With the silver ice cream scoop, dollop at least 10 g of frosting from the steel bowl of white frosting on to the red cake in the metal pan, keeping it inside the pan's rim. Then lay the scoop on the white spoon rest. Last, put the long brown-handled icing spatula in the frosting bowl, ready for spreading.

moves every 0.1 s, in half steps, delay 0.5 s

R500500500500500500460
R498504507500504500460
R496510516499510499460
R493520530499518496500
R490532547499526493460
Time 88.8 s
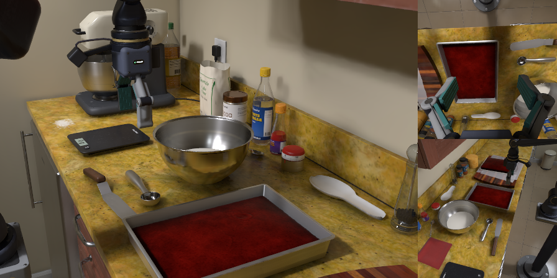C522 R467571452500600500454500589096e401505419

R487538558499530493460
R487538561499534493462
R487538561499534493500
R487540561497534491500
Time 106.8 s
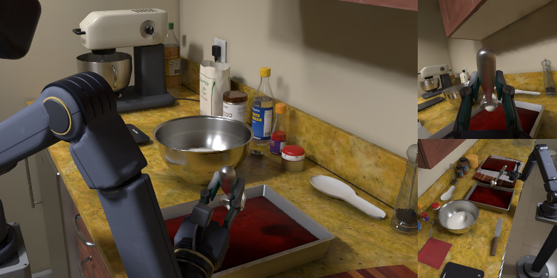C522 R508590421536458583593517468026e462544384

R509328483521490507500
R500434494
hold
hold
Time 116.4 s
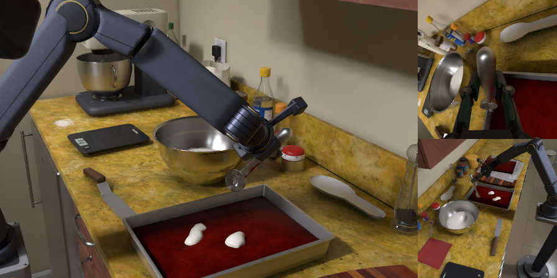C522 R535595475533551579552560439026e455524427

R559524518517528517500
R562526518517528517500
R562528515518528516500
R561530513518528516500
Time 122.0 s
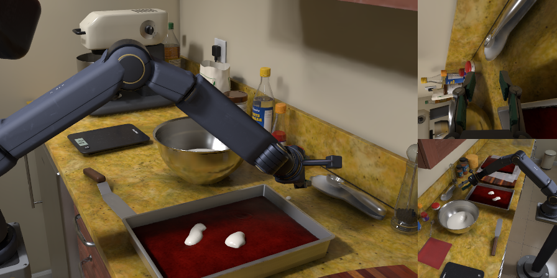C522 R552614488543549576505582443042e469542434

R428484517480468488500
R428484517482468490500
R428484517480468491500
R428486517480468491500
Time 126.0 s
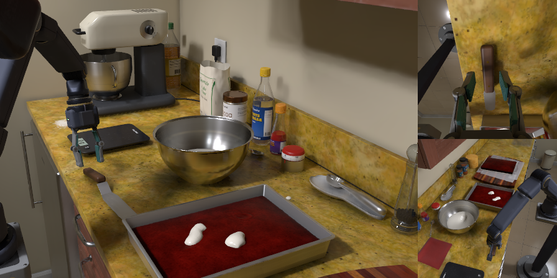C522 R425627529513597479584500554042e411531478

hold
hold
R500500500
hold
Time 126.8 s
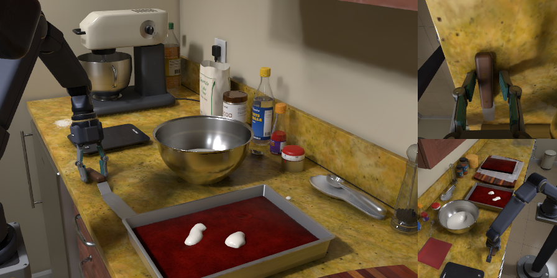C522 R426636528513597479584500554042e412535481

hold
R500500500500500500462
hold
hold
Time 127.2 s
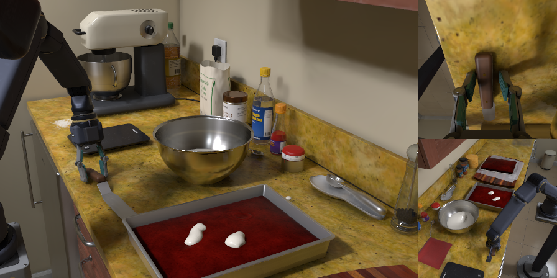C522 R426636528513597479584500554042e412535481

hold
hold
hold
hold
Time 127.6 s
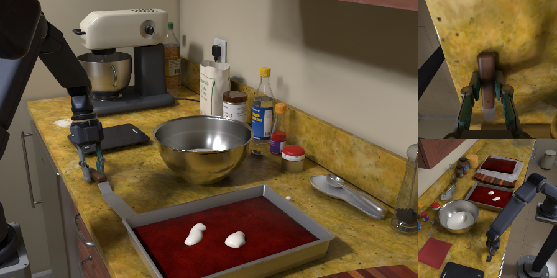C522 R426636528513597479584500554023e412535481

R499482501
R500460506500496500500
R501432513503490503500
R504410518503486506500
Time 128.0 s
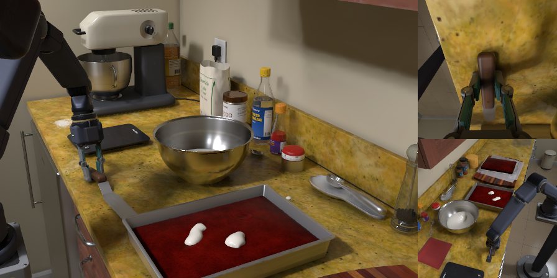C522 R426636528513597479584500554022e412535481

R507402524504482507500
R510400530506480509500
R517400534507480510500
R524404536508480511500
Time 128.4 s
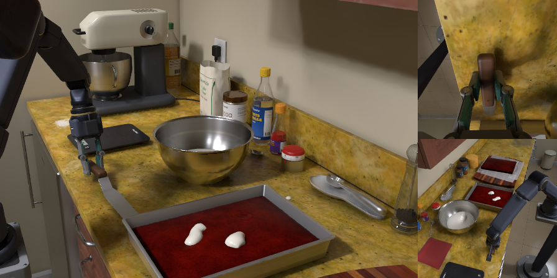C522 R426630529513597480583500556024e412533480

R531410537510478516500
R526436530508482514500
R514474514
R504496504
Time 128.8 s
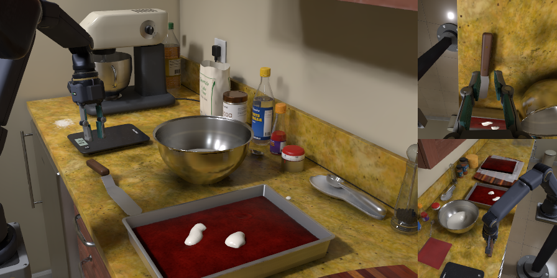C522 R428608534510599486574502567022e413527473

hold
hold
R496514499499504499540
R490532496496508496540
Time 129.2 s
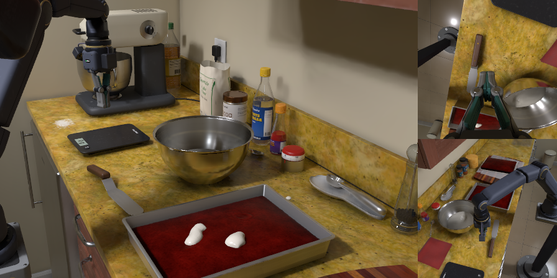C522 R434591541502600493564504577000e418527472

R485554490493512490540
R479574487490518487540
R476586484489522486538
R478588483489522486500
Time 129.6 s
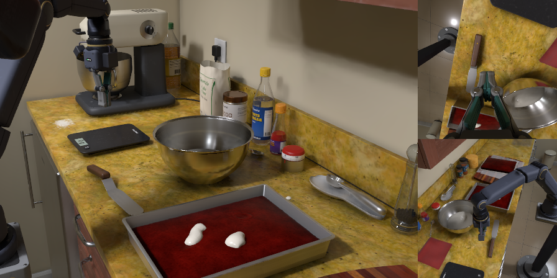C522 R434592541502600493565504576000e418527473

R482584484490518487500
R489576486492516489500
R494556489494512491500
R499534493499506496500
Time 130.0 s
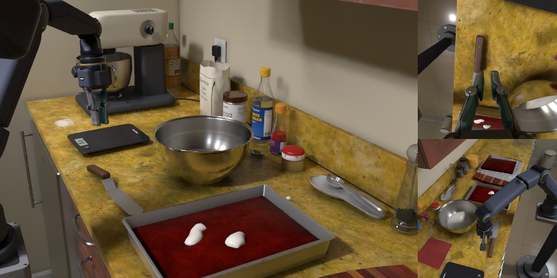C522 R430605539509599486573503569016e415529475

R499514499499502499500
hold
R500500500500500500500
hold
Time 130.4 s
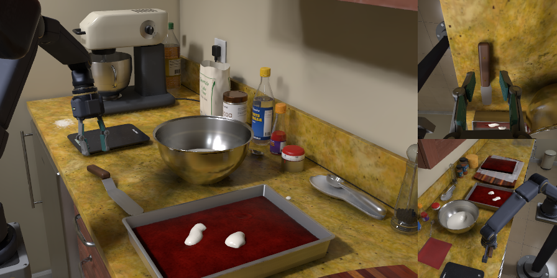C522 R427624535516596477582500557042e410536482

R501502499
R503512497
R504524493
R506534492
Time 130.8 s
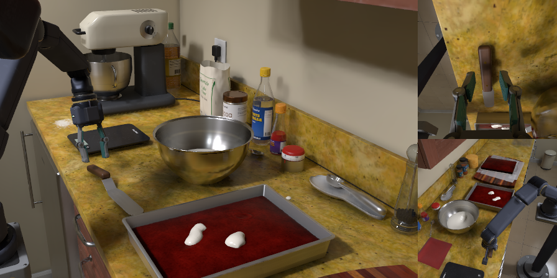C522 R426626535516596476583500556042e410537483

R507538490500498500500
R506532492
R503520494
R500510497
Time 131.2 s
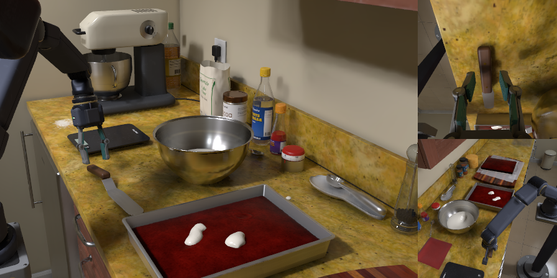C522 R427628535516596476583500556042e410537483

hold
R500500500
hold
R500498500500500500460
